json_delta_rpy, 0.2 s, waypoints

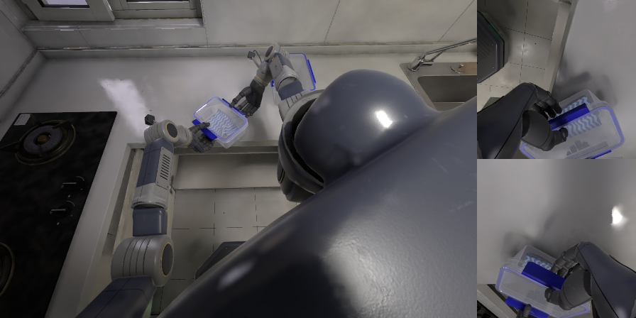R 482 -449 860, 17 96 -21, -3 -21 -98, 27, tips 14 24 125, 21 64 125, 4 68 126, -13 64 122, -28 66 109. L 486 -307 851, 14 -95 -28, 4 -28 96, 26, tips 15 -26 125, 21 -67 125, 4 -67 125, -13 -68 121, -27 -70 110. Camera 79 -51 1453, 34 -36 -87, -72 -69 0

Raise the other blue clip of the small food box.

{"right": {"position": {"x": 0.5, "y": 1.9, "z": -0.3}, "rotation": {"roll": 0.1, "pitch": 0.1, "yaw": -0.5}, "grip": 0.02, "thumb": {"thumb_x": 3.0, "thumb_y": 28.0, "thumb_z": -10.0}, "index": {"index_x": 0.0, "index_y": -10.0, "index_z": -4.0}, "middle": {"middle_x": 0.0, "middle_y": -4.0, "middle_z": -2.0}, "ring": {"ring_x": 0.0, "ring_y": 1.4, "ring_z": -0.1}, "little": {"little_x": -0.1, "little_y": 1.3, "little_z": 0.0}}, "left": {"position": {"x": -0.4, "y": -2.1, "z": -0.3}, "rotation": {"roll": -0.1, "pitch": 0.0, "yaw": 0.0}, "grip": 0.11, "thumb": {"thumb_x": 0.0, "thumb_y": -3.1, "thumb_z": -0.8}, "middle": {"middle_x": 0.0, "middle_y": 0.7, "middle_z": 0.7}, "ring": {"ring_x": 0.0, "ring_y": -0.2, "ring_z": 0.0}, "little": {"little_x": -0.1, "little_y": -0.1, "little_z": 0.0}}}
